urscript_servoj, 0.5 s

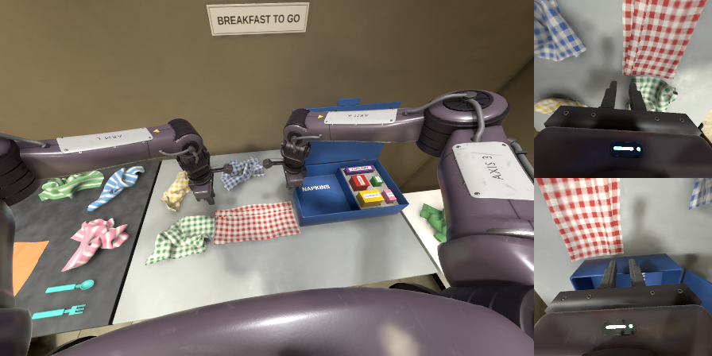R joints 96 31 -113 91 -70 4 60, 507 -151 104, 0 0 -100, 100 -1 0, 22. L joints 95 31 -112 91 -70 4 60, 504 143 103, -1 -1 -100, -100 0 1, 22. Torso joints 767. Base. Head -8 52. Camera 134 -10 671, 61 -9 -79, -14 -99 0
servoj([1.6746, 0.5406, -1.9786, 1.5854, -1.2156, 0.0783, 1.0517]) # right
rq_move(204) # right
servoj([1.6604, 0.5360, -1.9580, 1.5923, -1.2217, 0.0719, 1.0517]) # left
rq_move(204) # left
set_torso([0.767])
set_base([0.000, 0.000, 0.0000])
set_head([-0.1392, 0.9057])

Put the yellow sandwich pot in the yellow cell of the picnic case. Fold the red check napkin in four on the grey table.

servoj([1.6002, 0.6899, -1.9898, 1.9239, -1.1797, -0.1089, 1.2162]) # right
servoj([1.6022, 0.6401, -1.9911, 1.9087, -1.1746, -0.1044, 1.2391]) # left
set_base([0.000, 0.000, 0.0002])
